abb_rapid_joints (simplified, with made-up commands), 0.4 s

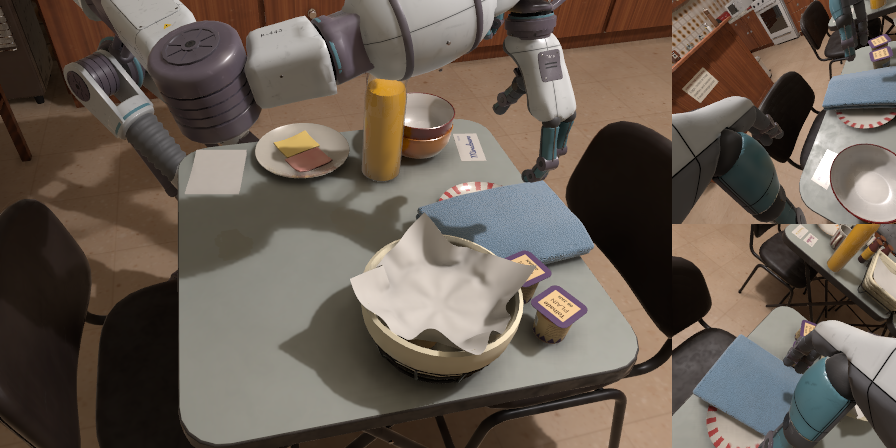R joints 122 31 -74 85 67 -103 88, 855 -105 912, -26 22 -94, 73 -59 -34, 107, tips 21 -6 153, 30 122 155, 6 122 154. L joints 117 54 -66 134 61 -96 72, 633 149 956, 0 0 -100, -100 0 0, 119, tips 22 14 152, 30 -130 154, 6 -130 154. Torso joints 280. Camera 993 -887 1413, -38 63 -68, 86 52 0
T_ROB_R: MoveAbsJ [121.7,30.6,-74.1,84.8,67.4,-102.8,88.4], v10, fine, tool0;
T_ROB_R: g_MoveTo 107.5;
T_ROB_R: Set_thumb [21.4,-6.1,153.2];
T_ROB_R: Set_index [29.7,121.6,154.6];
T_ROB_R: Set_middle [5.6,121.9,154.5];
T_ROB_L: MoveAbsJ [117.0,54.1,-65.8,133.5,61.3,-96.4,72.1], v10, fine, tool0;
T_ROB_L: g_MoveTo 119.0;
T_ROB_L: Set_thumb [21.6,13.5,151.9];
T_ROB_L: Set_index [29.9,-129.7,153.6];
T_ROB_L: Set_middle [5.8,-130.2,154.5];
Set_torso [280.0];

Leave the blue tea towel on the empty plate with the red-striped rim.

T_ROB_R: MoveAbsJ [120.6,29.0,-74.9,80.0,65.8,-100.6,85.6], v80, fine, tool0;
T_ROB_R: g_MoveTo 107.7;
T_ROB_R: Set_thumb [21.4,-6.5,153.3];
T_ROB_R: Set_index [29.8,122.0,154.6];
